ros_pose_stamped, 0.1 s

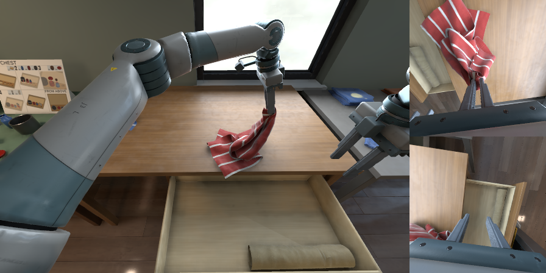R 387 -395 965, 0 1 -100, -100 0 0, 50. L 632 -256 983, 0 -33 -94, 100 1 0, 12. Base. Head 0 45. Camera 136 -3 1330, 70 0 -71, 0 -100 0
right_pose: {position: {x: 0.3869, y: -0.3950, z: 0.9654}, orientation: {x: -0.709, y: 0.706, z: 0.000, w: 0.003}}
right_gripper: {position: 0.0504}
left_pose: {position: {x: 0.6315, y: -0.2563, z: 0.9825}, orientation: {x: 0.695, y: 0.699, z: -0.117, w: 0.119}}
left_gripper: {position: 0.0119}
base: {forward: 0.0000, left: 0.0000, turn_left: 0.000}
head: {pan: 0.001, tilt: 0.787}

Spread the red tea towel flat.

right_pose: {position: {x: 0.3815, y: -0.3935, z: 0.9538}, orientation: {x: -0.709, y: 0.706, z: 0.002, w: 0.003}}
left_pose: {position: {x: 0.6338, y: -0.2698, z: 0.9413}, orientation: {x: 0.694, y: 0.698, z: -0.126, w: 0.127}}
left_gripper: {position: 0.0067}
base: {forward: 0.0001, left: 0.0001, turn_left: 0.000}
head: {pan: 0.001, tilt: 0.784}
